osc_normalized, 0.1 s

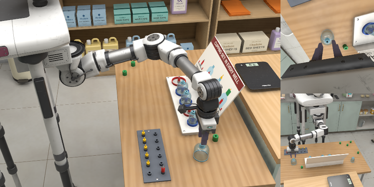R 641 -426 100, -1 0 -100, 22 98 -1, 30. Base. Camera 163 -1193 991, 24 76 -61, 95 -31 -2

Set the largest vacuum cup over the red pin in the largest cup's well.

[0.000, 0.000, 0.000, 0.000, 0.000, 0.000, 0.45, 0.000, 0.000, 0.000]
